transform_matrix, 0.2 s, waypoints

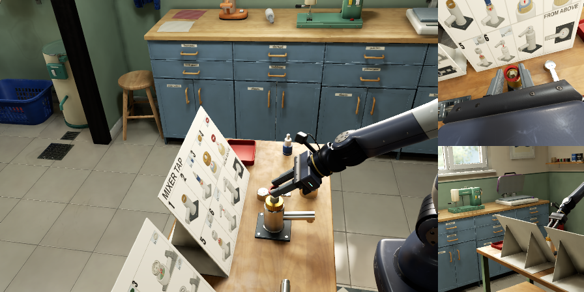R 441 -128 956, 77 -8 -63, -10 -100 0, 34. Camera 501 655 1649, 9 -81 -58, -100 -7 -6
matrix: 0.626 -0.100 0.773 0.441 -0.064 -0.995 -0.076 -0.128 0.777 -0.002 -0.629 0.956; gripper: 0.034

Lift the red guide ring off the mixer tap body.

matrix: 0.627 -0.091 0.774 0.434 -0.059 -0.996 -0.070 -0.133 0.777 -0.002 -0.629 0.980; gripper: 0.001
